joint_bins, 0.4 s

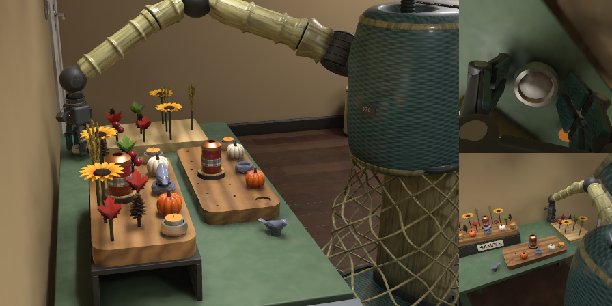R joints 122 45 12 64 -40 -59 -17, 817 -691 30, -1 -1 -100, 9 -100 0, 71. Torso joints 554. Camera 1636 1153 746, -58 -73 -35, -78 62 0

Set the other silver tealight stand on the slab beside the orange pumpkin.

128 128 127 129 128 131 130 107 128
